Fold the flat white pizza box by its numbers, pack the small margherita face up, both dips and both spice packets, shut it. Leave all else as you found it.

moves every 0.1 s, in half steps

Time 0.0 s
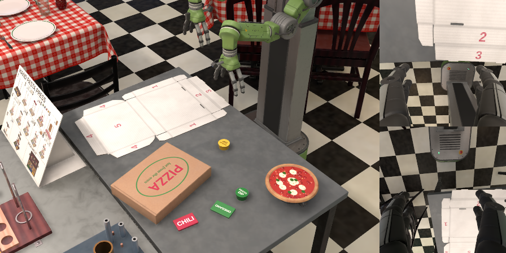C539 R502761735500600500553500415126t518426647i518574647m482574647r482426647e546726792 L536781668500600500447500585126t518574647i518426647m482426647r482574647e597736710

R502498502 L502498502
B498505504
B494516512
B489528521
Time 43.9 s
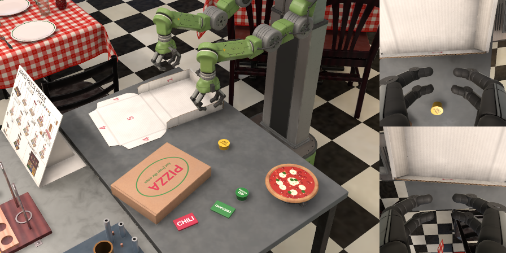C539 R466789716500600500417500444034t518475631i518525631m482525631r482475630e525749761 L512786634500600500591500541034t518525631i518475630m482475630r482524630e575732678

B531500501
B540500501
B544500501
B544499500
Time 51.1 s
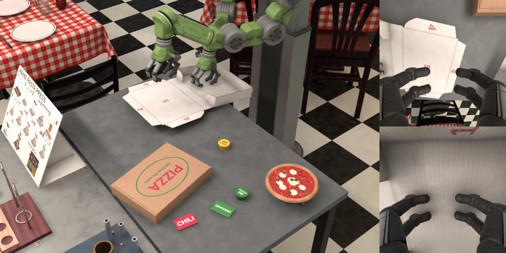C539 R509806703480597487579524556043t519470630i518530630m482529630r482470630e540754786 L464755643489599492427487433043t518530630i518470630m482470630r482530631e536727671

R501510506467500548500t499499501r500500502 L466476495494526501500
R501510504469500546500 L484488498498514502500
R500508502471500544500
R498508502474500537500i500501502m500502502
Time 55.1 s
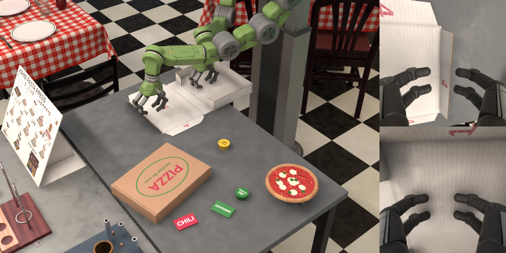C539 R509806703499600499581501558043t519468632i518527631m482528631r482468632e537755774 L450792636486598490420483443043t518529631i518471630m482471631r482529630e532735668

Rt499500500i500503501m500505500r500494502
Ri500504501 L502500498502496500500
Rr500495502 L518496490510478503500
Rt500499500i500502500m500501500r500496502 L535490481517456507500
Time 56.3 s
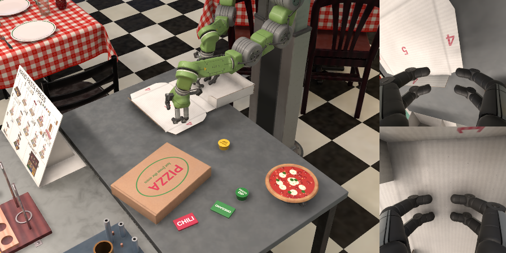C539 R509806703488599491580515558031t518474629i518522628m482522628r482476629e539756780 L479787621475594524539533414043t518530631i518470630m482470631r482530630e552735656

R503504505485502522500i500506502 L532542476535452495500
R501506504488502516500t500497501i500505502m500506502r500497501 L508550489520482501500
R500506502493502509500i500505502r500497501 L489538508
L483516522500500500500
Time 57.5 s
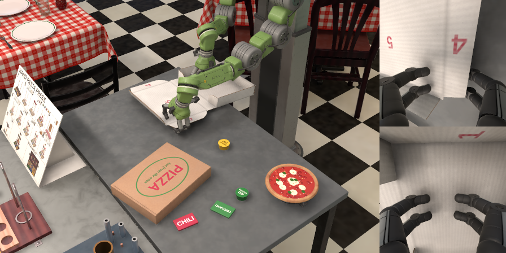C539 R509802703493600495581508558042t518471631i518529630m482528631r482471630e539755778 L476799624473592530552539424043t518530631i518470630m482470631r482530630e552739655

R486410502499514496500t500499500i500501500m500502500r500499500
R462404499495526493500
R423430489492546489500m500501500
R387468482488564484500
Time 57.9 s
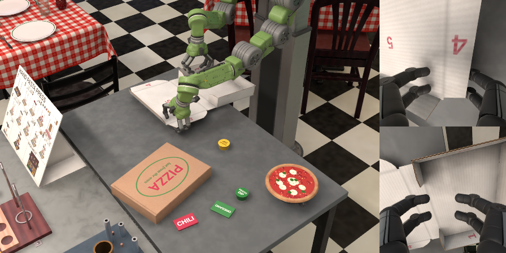C539 R498786701498600492593505537043t518470631i518529630m482530631r482470630e536749772 L476799624473592529552539424043t518530631i518470630m482470631r482530630e552739655

R370488477488572482500
R368492477489574480500
R370492479489574480500
R371492481491574480500
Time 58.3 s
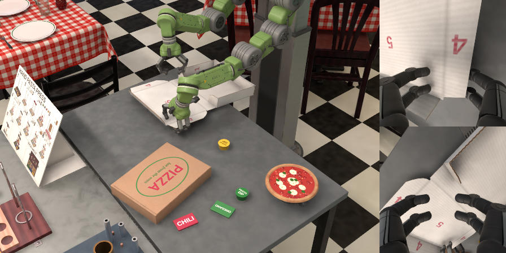C539 R471785696507598483598490485043t518470631i518529630m482530631r482470630e522750757 L476799624473592529552539424043t518530631i518470630m482470631r482530630e552740655

R372490479493574479500
R372490479493574477500
R370492477494572475500
R374500478494568473500
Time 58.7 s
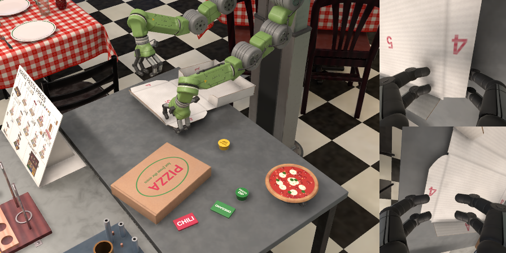C539 R444783691514595474575472440043t518470631i518529630m482530631r482470630e501747748 L476799624473592529552539424043t518530631i518470630m482470631r482530630e552740656

R398536481492554475500
R430574484489536478500e440500495 Le496496497
R465584489488520484500
R489568490489508492500
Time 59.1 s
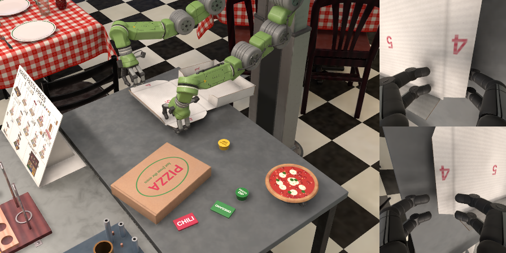C539 R431794688522591465555459427043t518470631i518529630m482530631r482470630e486745745 L476799624473592529552539424043t518530631i518470630m482470631r482530630e552739656

R508542485
R518518476499500504500
R522502471
R522498473
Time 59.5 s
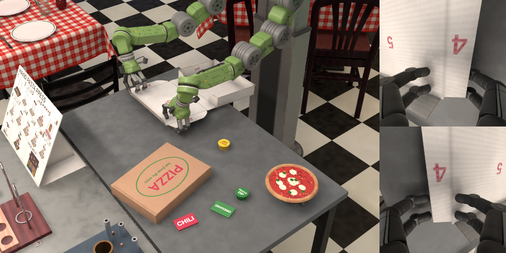C539 R434800683522590463554458428043t518470631i518529630m482530631r482470630e487747744 L476799624473592529552539424044t518530631i518470630m482470631r482530630e552739656

R517498482
Lt501500500
hold
hold
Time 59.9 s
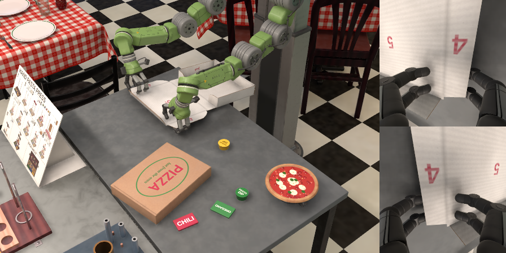C539 R435800681521590463554458427043t518470631i518529630m482530631r482470630e489748743 L476799624473592529552539424044t519530631i518470630m482470631r482530630e552739656

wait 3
L502498502t500500499
hold
Lt499500499
hold
R502498500504500503500 L502498502498500498500
R504496499518502513500 L502498502485498490500
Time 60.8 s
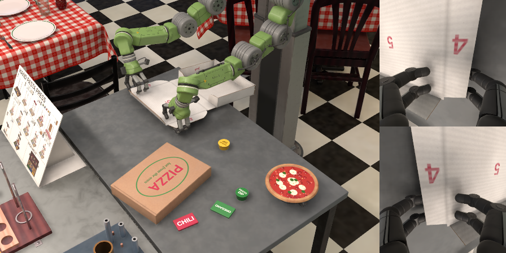C539 R435800681521591464555459427043t518470631i518529630m482530631r482470630e489748743 L476799624474592529552539424044t518530630i518470630m482470631r482530630e552739656

R507496497533502523500 L501500504473498480500
R506500499541502526500 L501504504466498473500t500499500
R504506499543502524500 L499510504464498471500t500499500
R503510496543502524500 L499512504462500468500t500498500
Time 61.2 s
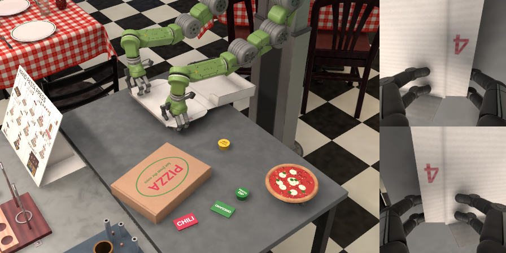C539 R435800681505599488558487419044t518469631i518529630m482529629r482469631e493746737 L476800624490599509557513419045t518532631i518470629m482471629r482531631e548739661

R501512496543500524500t500502499i500501501 L497512504460500466500i500500501m500499502r500498499
R502512498541500524500m500502502 L499512504464500469500m500498503
R502510498533500521500 L499510504468500473500t501497498i500499503m500497503r500497498
R502506498522500513500t500502498i500502502 L502514502471500478500r500497497
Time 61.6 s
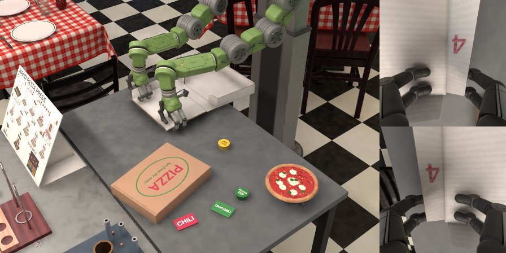C539 R435803681489598514557518420043t518470632i518529629m482528629r482470632e495744728 L476803624510599486557483420043t518531632i518471628m482472629r482531632e540737666

R502502500513500508500m500503502r500501498 L504518501472500482500t500497497i500498504m500496504
R504500499m500504503 L504518501480500487500m500496504
R507496495t500501498 L506520503487500490500t500497497i500498504m500496504r500497497
R510494489i500502502 L508522501m500495504r500497497
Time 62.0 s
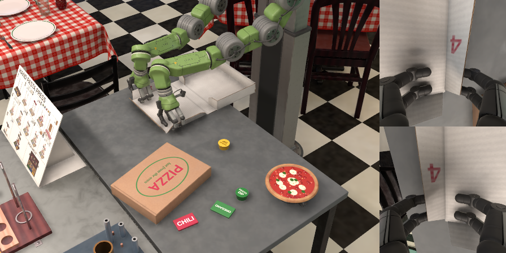C539 R435804681486597519556523421043t518471631i518529630m482529630r482470631e496743726 L475804624517595475555469423041t518530632i518473629m482473629r482531631e536736668

R513492482t500500498 Lt500498497i500495505m500493505r500497497
R516488472497500495500r500501498 Lt500498497r500497497
R521488467489500492500 Li500494505m500491505
R523494467487500492500t500503498i500499500m500499499r500503498 Li500492505m500490505
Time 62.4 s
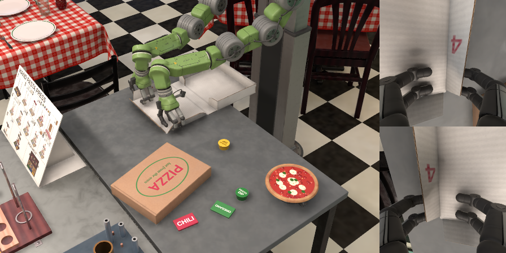C539 R438803678488598517557520420047t518468631i518531632m482532632r482468631e496742725 L475804623517595475555470422040t519530631i518474629m482474629r482531631e536736667

R525504467489500492500i500499499r500505498 Li500491506m500489505
R522514473489500490500t501505498m500498498 Lm500488505r500496498
R519522479488498488500t501505499 Lt499497498i500490506m500487505
R514528486486498488500t500505499r500505499 Li500489506m500487505
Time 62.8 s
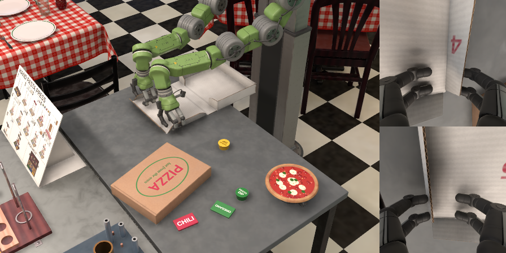C539 R441803672494600507558509419046t519468629i518530631m482530631r482469629e496742725 L475804623517595475556469423041t519530630i518473629m482474630r482530630e536736667

R511528492487500490500t500505500r500505500 L507520505i500489506m500486505
R507522497t500504501r500504501 L507512507498500498500i500488507m500486505
R506516499497500495500r500503502 L505502509504500501500m500485505
Rt500502502 L497496518508500503500t500498499i500488506
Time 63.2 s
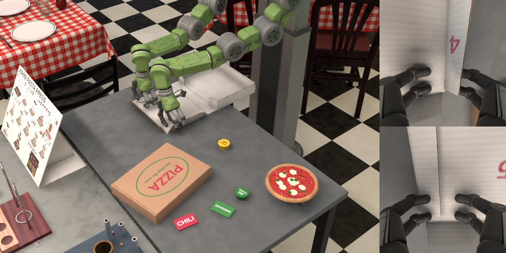C539 R442806670498600502558503419040t519472629i518529630m482529630r482471629e495744726 L476804623516596477556472422042t518529630i518471632m482470631r482529630e537736667

Rt500501502m500501501r500502502 L488492527509502505500t500499499m500487503
Ri500502501r500502503 L481490534509502507500m500491502
Rt500500503r500501503 L476490537511500508500i500493501m500495501
Rr500501503 L474494537511500508500t501498499i500497499m500502499
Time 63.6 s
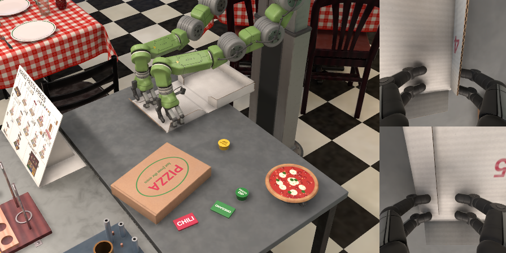C539 R442806670498600502558503419041t519472629i518530631m482530631r482471629e495744726 L473802628511598484557481420053t518531631i518462636m482459634r482532630e537735667

Rt499499503 L477500533509500507500i500504497m500509497
Rr500501503 L482506526507500505500t501496499i500508496m500510497r500494498
Rt499499502 L489504519505500505500r500492498
Ri500499500 L495500509t500494500i500505498m500504499
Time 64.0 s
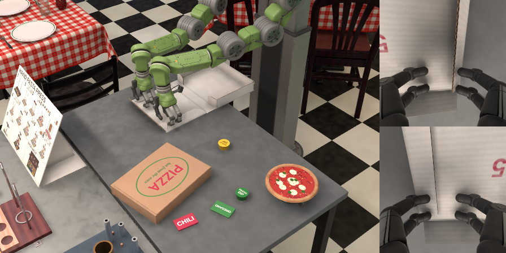C539 R442805670497600502558503419043t518471630i518530631m482530631r482470631e495743726 L470803632508599489558487420049t519533631i518467632m482468631r482532630e537735668

R508516503 L502496500500500500500t500494500r500492498
R505506507t500499502 L510494489502500500500
R502496512502500498500 L513494482507500505500t500495501r500494499
R495490520r500501501 L513496482509500507500t500497501
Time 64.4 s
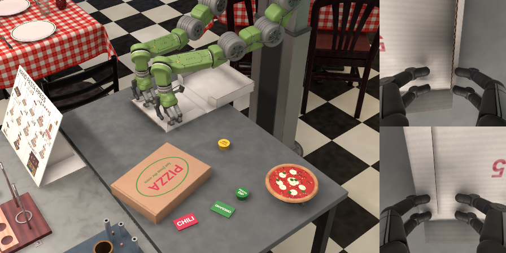C539 R442805671498600503558504419043t518471632i518530631m482530631r482471632e495744726 L472801630507599490558488419042t519528632i518469631m482469631r482526629e538735667

R488488525502500500500 L512498490509502505500r500498501
R488496527502500500500t500499500 L508498497507502505500t499500500r500500501
R489504521r500499500 L502498500505500505500t500503499r500502502
R489506508498500502500 L492498497501500506500t500504498r500502501
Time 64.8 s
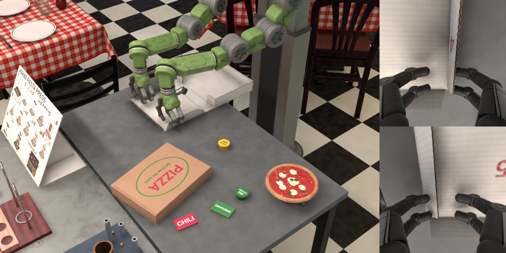C539 R439803675497600504558506419044t518470632i518530631m482530631r482471632e495744728 L473801628503600495558495419041t518527632i518469631m482469631r482526630e541736665

R483504493493500507500t501499499r500499499 L481498489495500507500r500502501
R469500479488500514500t501500499 L467498477490500515500r500502501
R454498467485500520500 L454496467485500522500
R441496459482500528500 L439492459482500528500
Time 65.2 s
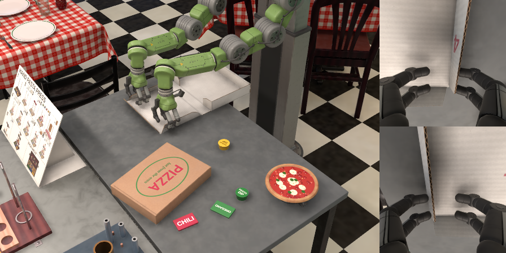C539 R433803672490599499558505419045t519468631i518530631m482530631r482470631e494744728 L468801625496599491558495419045t519530631i518469631m482469631r482530631e540737664

R432494452477500531500t500502500 L430492453477500531500
R429494449475500533500 L426490451475500535500r500499499
R428494451475500533500 L428490451475500535500t500499500
R438494457477500531500t500503499 L434490456477500531500r500498498
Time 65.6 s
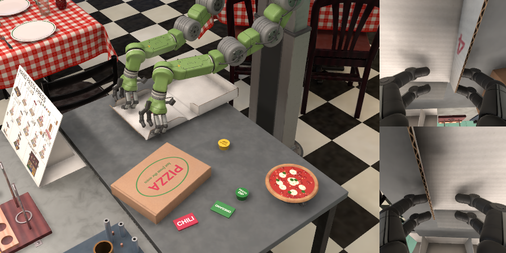C539 R416802660467593483557505418045t519468631i518530631m482530631r482470631e492744726 L451800613473593474560495420045t519531631i518469631m482469631r482531632e538738663

R447496462480500527500 L445492464482500528500
R464498472485500520500t499503499 L461494474487500522500
R476496484490500513500 L477494480490500515500r500497498
R486496502493500507500 L499492476
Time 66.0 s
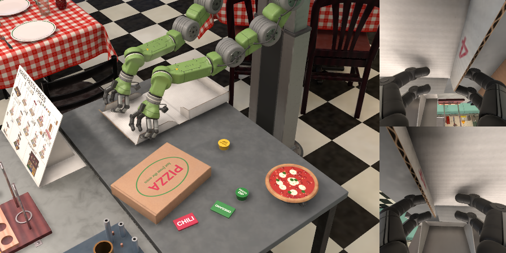C539 R407801654454585474556505417044t518470630i518530631m482530631r482470631e491743725 L442799606460585465560496420045t519530631i518469631m482469631r482531631e536739662

R486492516t500503500 L519488468497500504500
R489474523t500501500 L525472469
R489448521t500499501 L522450475r500501501
R489422523 L514422484
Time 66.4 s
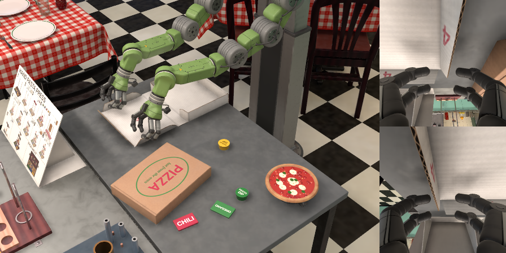C539 R404797656453584472556504417042t518472630i518530631m482530631r482470631e490744728 L444795600459584465560496420044t519530631i518469631m482469631r482529629e539739660

R489410523t500498500 L507410493
R492436515 L504434499
R497474508
hold
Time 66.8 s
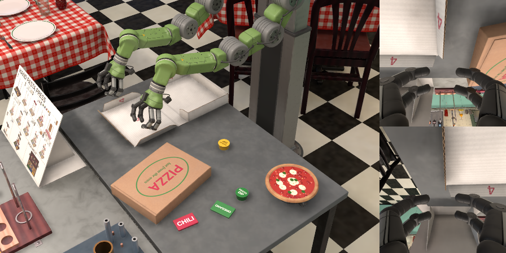C539 R402784660453584472556504417044t518470630i518530631m482530631r482470631e489742729 L446781599459584464560496420044t519530631i518469631m482469631r482530630e539736659

L500500500
hold
hold
hold
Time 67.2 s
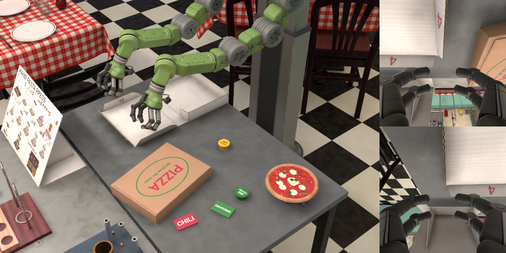C539 R402784660453584472556504417044t518470630i518530631m482530631r482470631e489742729 L446781599459584465560496420044t519530631i518469631m482469631r482530630e539736659

R504496503
hold
hold
hold
L502498502t500502502i500499502m500499502r500502502
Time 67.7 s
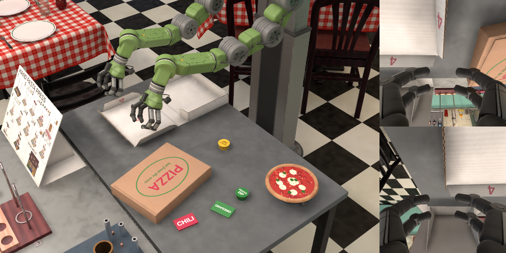C539 R402783660453584472556504417044t518470630i518530631m482530631r482470631e489742729 L446781599459584464560496420044t519530631i518469631m482469631r482530630e539736659

Lt500510508i500490509m500490509r500511510
R502498502 Lt500522515i500473516m500474516r500527516
Lt500538514i500467514m500467514r500533514
Lt500530509i500471508m500471508r500529508
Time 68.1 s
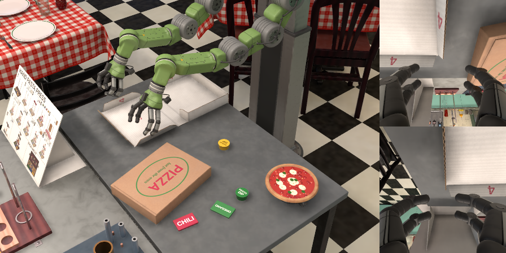C539 R402783660453584472556504417044t518470630i518530631m482530631r482470631e489742729 L446781599459584464560496420103t519559647i518440647m482441647r482559647e539736659

Lt500520502i500482501m500482501r500517502
Lt500509499i500490499m500490499r500511499
Lm500495499r500505499
hold
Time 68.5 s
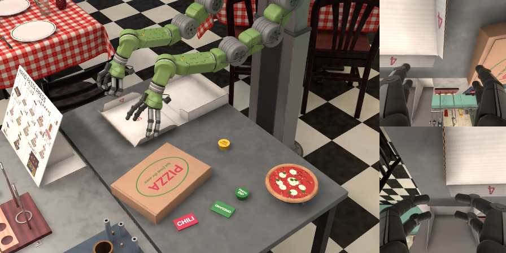C539 R402783660453584472556504417044t518470630i518530631m482530631r482470631e489742729 L446781599459584464560496420126t519573647i518427647m482427647r482573647e539736659

Rt500499502i500502502m500502502r500498502
Rt500491509i500511510m500511510r500489510
Rt500478515i500527516m500527516r500473516
Rt500462514i500533514m500533514r500467514
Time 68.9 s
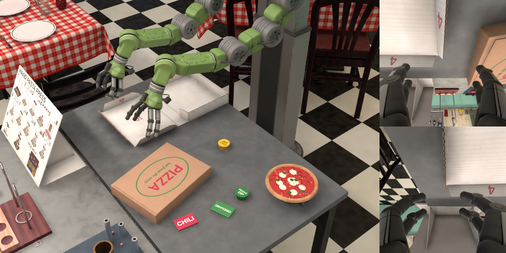C539 R402783660453584472556504417076t518455643i518547644m482548644r482452644e489742729 L446781599459584464560496420126t519574647i518427647m482426647r482574647e539736659

Ri500529507m500528507r500472507
Rt500480501i500518501m500518501r500482501
Rt500491499i500511499m500510499r500490499
hold
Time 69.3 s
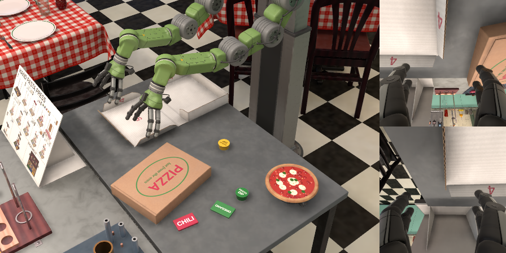C539 R402783660453584472556504417126t518427647i518573647m482573647r482428647e489742729 L446781599459584464560496420126t519574647i518427647m482426647r482574647e539736659

hold
Rr500499500 B500501500
B501506500
B503515500
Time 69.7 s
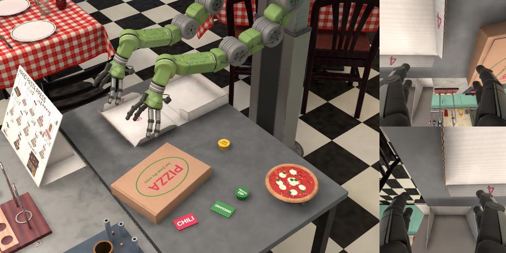C539 R402783660453584472556504417126t518426647i518574646m482573647r482426647e489742728 L446781598459584464560496420126t519574647i518427647m482426647r482574647e539736659

B505525500
B507535499
B509544499
B511552499
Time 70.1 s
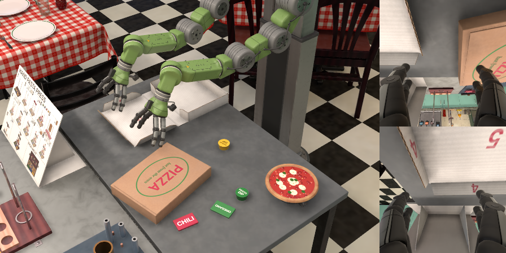C539 R409783645453584472556504417126t518426647i518574646m482573647r482426647e495742716 L452781584459584464560496420126t519574647i518427647m482426647r482574647e545736646

B512558500
B512562500
B513565499
B513566499
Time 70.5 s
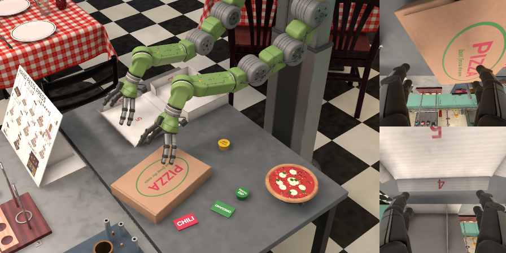C539 R420783621453584472556504417126t518426647i518574646m482573647r482426647e506742692 L463781559459584465560496420126t519574647i518427647m482426647r482574647e555736623

B513566499
B513564500
B512560500
B511554500
